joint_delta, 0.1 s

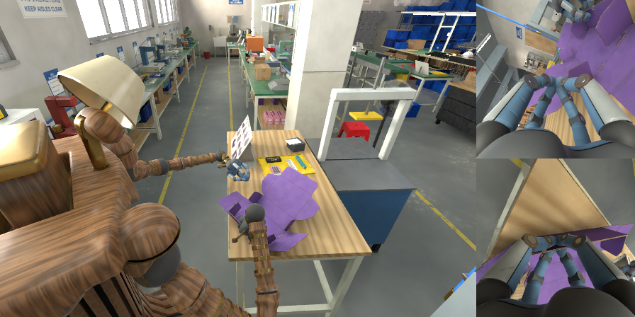R joints 55 44 -87 131 51 -98 11, 543 -57 65, 20 33 -92, 57 73 38, 2, tips 0 -11 178, 11 0 179, -1 11 178, -11 1 179. L joints 62 56 -81 71 143 -78 -26, 727 249 148, 7 -100 -6, -92 -4 -39, 3, tips 0 12 177, 12 1 178, 0 -11 178, -13 0 178. Torso joints 283. Base. Camera 65 -664 1019, 46 70 -54, 83 -55 0

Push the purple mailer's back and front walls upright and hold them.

R498499501494505498501498t499523484i467516474m497468475r535483472 L500500500500500501500497t500498499i497501499m499502499r503499499 B500500500
